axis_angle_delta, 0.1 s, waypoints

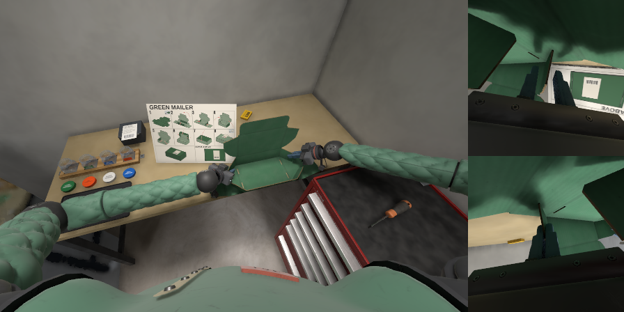R 701 -316 47, 39 67 -63, -86 51 0, 2. L 625 -1 47, 65 -42 -63, 54 84 -1, 26. Base. Head -2 52. Camera 135 -6 789, 61 -2 -79, -4 -100 0

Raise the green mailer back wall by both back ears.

right position: -0.1 0.1 -0.2; rotation: 0.34 0.91 -0.23 0.4; gripper: 0.0
left position: 0.1 0.0 0.0; rotation: -0.78 0.62 0.07 0.1
base: 0.0 0.0 0.0
head: -0.3 0.0
